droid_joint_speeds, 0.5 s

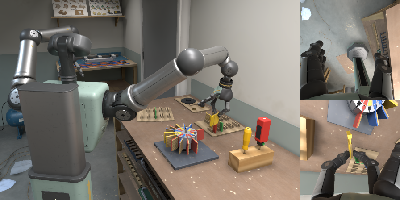R joints 26 134 -40 92 -77 46 23, 261 -673 191, 10 11 -99, 62 77 15, 2, tips 0 -8 145, 23 104 128, 0 12 147, -23 104 128. L joints 142 15 -142 68 -83 58 -148, 602 236 278, 0 0 -100, 0 -100 0, 126, tips 0 76 145, 23 -74 147, 0 -74 147, -23 -74 147. Torso joints 632. Base. Camera -883 -483 678, 93 12 -35, 13 -99 -1

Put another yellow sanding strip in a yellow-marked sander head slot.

[0.03, 0.01, -0.03, 0.01, 0.00, 0.00, -0.02, 1.00, 0.000, 0.000, 0.000, 0.000, 0.000, 0.000, 0.000, 0.000, 0.000, 0.000, 0.000, 0.000, 0.03, 0.02, 0.03, 0.04, -0.01, -0.02, 0.02, 0.00, 0.000, 0.000, 0.000, 0.000, 0.000, 0.000, 0.000, 0.000, 0.000, 0.000, 0.000, 0.000, 0.000, 0.007, 0.000, 0.003]
